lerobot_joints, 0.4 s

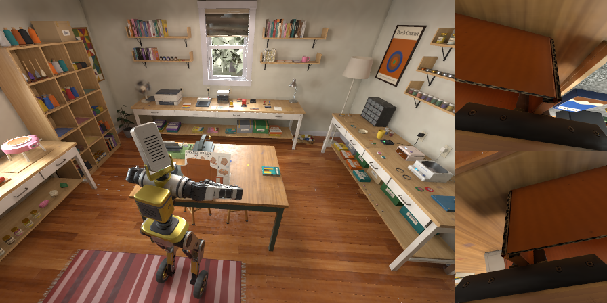R joints 52 40 -92 108 18 -63 76, 451 -114 25, 57 10 -82, -19 98 -1, 9. L joints 47 32 -90 112 13 -87 96, 409 107 26, 55 11 -83, -19 98 1, 9. Torso joints 433. Base. Camera -634 -618 1234, 79 25 -56, 31 -95 0
{"right_j1.pos": 52.2, "right_j2.pos": 39.5, "right_j3.pos": -91.7, "right_j4.pos": 108.2, "right_j5.pos": 18.1, "right_j6.pos": -63.3, "right_j7.pos": 75.5, "right_grip.pos": 8, "left_j1.pos": 46.7, "left_j2.pos": 32.0, "left_j3.pos": -89.8, "left_j4.pos": 111.7, "left_j5.pos": 12.9, "left_j6.pos": -86.5, "left_j7.pos": 96.1, "left_grip.pos": 8, "t1.pos": 433.1, "forward.pos": 0.0, "left.pos": 0.0, "turn_left.pos": 0.0}

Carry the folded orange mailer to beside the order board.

{"right_j1.pos": 51.2, "right_j2.pos": 39.1, "right_j3.pos": -92.2, "right_j4.pos": 106.7, "right_j5.pos": 16.4, "right_j6.pos": -62.0, "right_j7.pos": 76.0, "right_grip.pos": 0, "left_j1.pos": 46.2, "left_j2.pos": 31.6, "left_j3.pos": -90.4, "left_j4.pos": 109.9, "left_j5.pos": 12.5, "left_j6.pos": -85.2, "left_j7.pos": 96.3, "left_grip.pos": 4, "t1.pos": 432.5, "forward.pos": -0.1, "left.pos": 0.0, "turn_left.pos": 0.0}
